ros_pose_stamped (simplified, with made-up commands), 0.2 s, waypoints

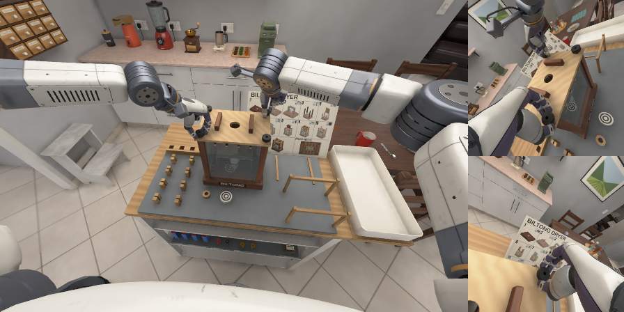R 675 -52 309, 1 0 -100, 95 -31 1, 20, tips 14 29 124, 24 64 126, 6 63 125, -9 41 57, -22 41 52. L 537 165 309, 0 1 -100, -78 62 1, 20, tips 15 -29 124, 24 -64 125, 6 -64 126, -10 -42 57, -22 -41 51. Base. Head 6 50. Camera 126 8 693, 64 7 -76, 11 -99 0
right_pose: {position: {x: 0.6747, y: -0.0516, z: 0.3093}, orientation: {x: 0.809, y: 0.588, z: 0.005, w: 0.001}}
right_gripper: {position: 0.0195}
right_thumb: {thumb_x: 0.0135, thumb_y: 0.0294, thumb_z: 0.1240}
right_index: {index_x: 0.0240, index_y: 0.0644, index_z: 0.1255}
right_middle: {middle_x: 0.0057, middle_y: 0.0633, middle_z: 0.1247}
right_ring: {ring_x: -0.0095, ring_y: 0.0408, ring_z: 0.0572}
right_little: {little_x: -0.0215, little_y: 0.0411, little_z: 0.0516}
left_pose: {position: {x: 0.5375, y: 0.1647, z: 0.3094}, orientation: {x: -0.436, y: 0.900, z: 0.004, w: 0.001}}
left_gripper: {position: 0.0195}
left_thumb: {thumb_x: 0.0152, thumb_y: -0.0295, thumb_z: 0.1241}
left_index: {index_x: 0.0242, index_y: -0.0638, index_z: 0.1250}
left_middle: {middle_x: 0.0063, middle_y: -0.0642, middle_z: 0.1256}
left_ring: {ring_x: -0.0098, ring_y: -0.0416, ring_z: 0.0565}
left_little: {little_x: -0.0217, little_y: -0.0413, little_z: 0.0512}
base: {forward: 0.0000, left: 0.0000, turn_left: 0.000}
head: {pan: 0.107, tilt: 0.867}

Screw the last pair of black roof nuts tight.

right_pose: {position: {x: 0.6752, y: -0.0508, z: 0.3100}, orientation: {x: 0.902, y: 0.432, z: 0.001, w: 0.000}}
right_gripper: {position: 0.0048}
right_thumb: {thumb_x: 0.0185, thumb_y: 0.0479, thumb_z: 0.1185}
right_index: {index_x: 0.0222, index_y: 0.0543, index_z: 0.1224}
right_middle: {middle_x: 0.0055, middle_y: 0.0558, middle_z: 0.1214}
right_ring: {ring_x: -0.0095, ring_y: 0.0409, ring_z: 0.0573}
right_little: {little_x: -0.0211, little_y: 0.0406, little_z: 0.0517}
left_pose: {position: {x: 0.5390, y: 0.1647, z: 0.3103}, orientation: {x: -0.266, y: 0.964, z: 0.000, w: 0.000}}
left_gripper: {position: 0.0055}
left_thumb: {thumb_x: 0.0152, thumb_y: -0.0470, thumb_z: 0.1186}
left_index: {index_x: 0.0221, index_y: -0.0558, index_z: 0.1230}
left_middle: {middle_x: 0.0061, middle_y: -0.0541, middle_z: 0.1214}
left_ring: {ring_x: -0.0098, ring_y: -0.0433, ring_z: 0.0557}
left_little: {little_x: -0.0212, little_y: -0.0409, little_z: 0.0512}
base: {forward: 0.0000, left: 0.0001, turn_left: 0.000}
